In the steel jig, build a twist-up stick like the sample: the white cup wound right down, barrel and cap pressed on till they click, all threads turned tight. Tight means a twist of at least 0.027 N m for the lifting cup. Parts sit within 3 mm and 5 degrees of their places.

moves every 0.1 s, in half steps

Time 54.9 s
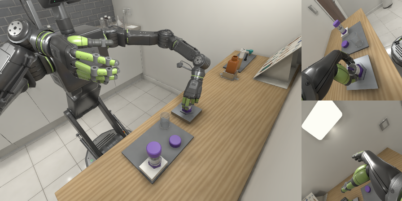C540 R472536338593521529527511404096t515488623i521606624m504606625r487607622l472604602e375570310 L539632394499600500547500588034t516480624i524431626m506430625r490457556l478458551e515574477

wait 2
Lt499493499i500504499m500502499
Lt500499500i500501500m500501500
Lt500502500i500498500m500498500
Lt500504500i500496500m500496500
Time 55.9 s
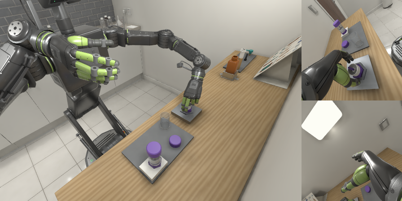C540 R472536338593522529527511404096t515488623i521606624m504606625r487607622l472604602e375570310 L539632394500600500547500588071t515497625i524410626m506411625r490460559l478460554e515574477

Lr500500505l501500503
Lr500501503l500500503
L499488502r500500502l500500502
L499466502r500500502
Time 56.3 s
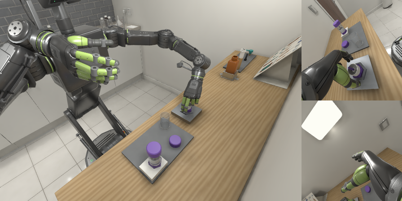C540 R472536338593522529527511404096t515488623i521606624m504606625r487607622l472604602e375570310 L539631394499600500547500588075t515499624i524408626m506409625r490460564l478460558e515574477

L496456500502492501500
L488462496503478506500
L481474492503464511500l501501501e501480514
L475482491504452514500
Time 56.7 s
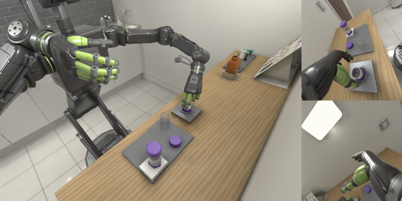C540 R472536338593521529527511404096t515488623i521606624m504606625r487607622l472604602e375570310 L537624393495600501533500595075t515499624i524408626m506409625r490460566l478460559e515569480

L472486490505444516500
L472488490503442520500
L472490492500440521500
Re502500501 L472494492497440519500e497478528
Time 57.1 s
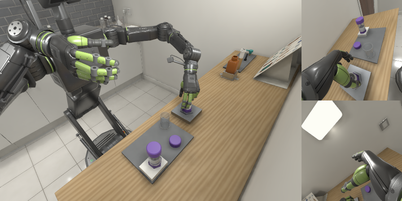C540 R472536338593521529527511404096t515488623i521606624m504606625r487607622l472604602e375570310 L531621391481598498490500599075t515499624i524408626m506409625r490460566l479461559e515566487

L472492492495438518500
L473492495495438518500
L472496494492440519500
L472496494489442517500
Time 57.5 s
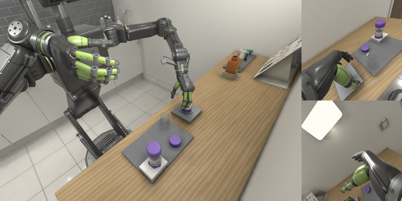C540 R472536338593521529527511404096t515488623i521606624m504606625r487607622l472604602e375570310 L525620389472594482447500585075t515499624i524408626m506409625r490460566l479461559e513561492

L473496495490444515500e498520512
L472496494488442514500e500542513
L471496496487438511500
L470494493484438509500
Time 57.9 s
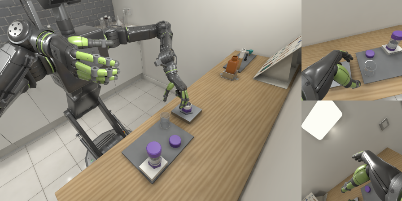C540 R472536338593522529527511404096t515488623i521606624m504606625r487607622l472604602e375570310 L519620387475589462416499554075t515499624i524408626m506409625r490460566l479461559e513567495

L467494489480440508500
L464498488481440506500
L465500486484446505500
L468504483487458502500
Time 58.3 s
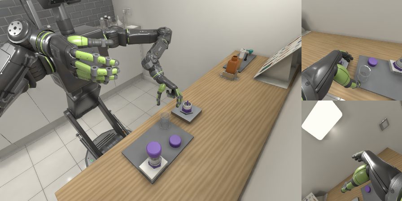C540 R472536338593522529527511404096t515488623i521606624m504606625r487607622l472604602e375570310 L512619383492581442401500514075t515499624i524408626m506408625r490460566l479461559e514574487

L474506484491470500500
L486502493494484499500
L496500500
hold
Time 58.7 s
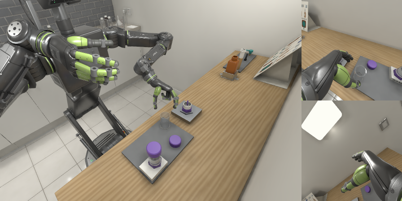C540 R472536337593521529527511404096t515488623i521606624m504606625r487607622l472604602e375570310 L509620381500578438400500500075t515499624i524408626m506408625r490460566l479461559e514578480

hold
L498512492t500495500i500504500m500505500
L496526482e500508479
L494536477502502501500t500495500m500505500
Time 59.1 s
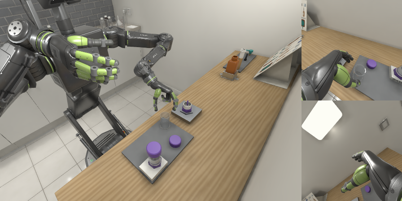C540 R472536338593522529527511404096t515488623i521606624m504606625r487607622l472604602e375570310 L509623379500578438400500500068t515495624i524411626m506412625r490460566l479461559e514579478

L495536475t500495500i500504500m500505500
L498530478t500495500m500505500
L499520486t500495500i500504500m500505500
L498510492t500496500i500504500m500505500
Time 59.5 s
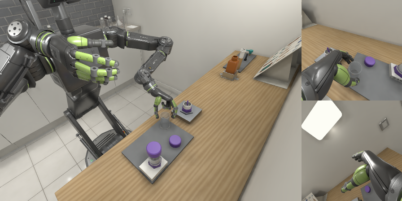C540 R472536337593521529527511404096t515488623i521606624m504606625r487607622l472604602e375570310 L508630374499579439400500501058t515490624i524415626m506418625r490460566l479461559e514583473

L497504496t500496500i500504500m500505500
Lt500496500i500505500m500505500
Lt500496500i500505500m500505500
Lt500496500i500505500m500505500
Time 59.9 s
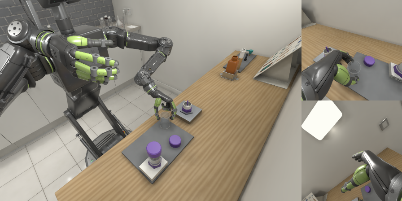C540 R472536338593521529527511404096t515488623i521606624m504606625r487607622l472604602e375570310 L508631373499579438400500501047t515485624i524421626m506424625r490460566l479461559e513583472

Lt500496500i500506500m500505500
Lt500501500i500506500m500499500
Li500506500m500499500
Lt500495499i500502499m500503499
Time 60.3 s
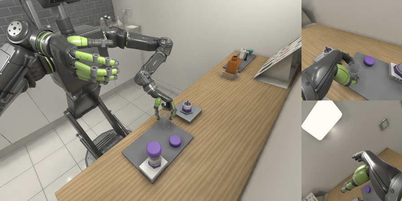C540 R472536338593521529527511404096t515488623i521606624m504606625r487607622l472604602e375570310 L508631373499579438400500501045t515486625i524427626m506425625r490460566l479461559e513583472

Lt501486498i499504498m500507498r500499498l500500498
Lt501479496i499507498m500509497r500500497
Lt501480497i499509499m500509498r500500497l501500497
L499494502r500500497
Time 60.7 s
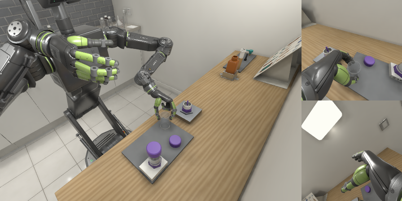C540 R472536338593521529527511404096t515488623i521606624m504606625r487607622l472604602e375570310 L508631373499579438400500501041t515483624i524427625m507427625r490460563l479461557e513583472

L503474504500498500500m499510498r500500497l501499497
L511452508500494500500i499510498r500500497
L531440523500486500500r500500497l500500498e507462513
L547436539500478500500r500499497l500500498
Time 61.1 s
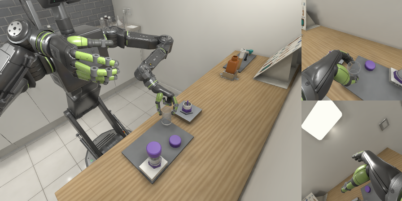C540 R472536338593521529527511404096t515488623i521606624m504606625r487607622l472604602e375570310 L512622375503579439400499495041t515483624i524427626m506427625r490460560l479460554e514579474

L560438550500474500500
L565444552500472500500
L567452553500472500500r499499498l500499499
L567460553501474498500e499476536
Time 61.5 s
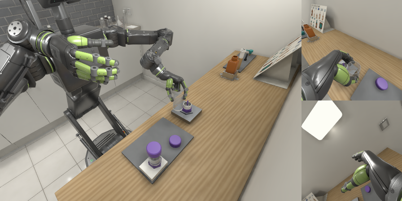C540 R472536338593521529527511404096t515488623i521606624m504606625r487607622l472604602e375570310 L526610387515579440403499475041t515483624i524427626m506427625r490459557l479460552e515573482

L566478551501478498500e497480535
L559502547500482500500t502481496r500498499l500499499
L534526529498490499500
L512540511
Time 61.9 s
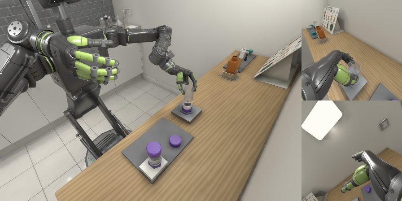C540 R472536338593522529527511404096t515488623i521606624m504606625r487607622l472604602e375570310 L539612396523578442407499462041t515483624i524427626m506427625r490457556l478458551e514573489

L499528502
hold
hold
hold
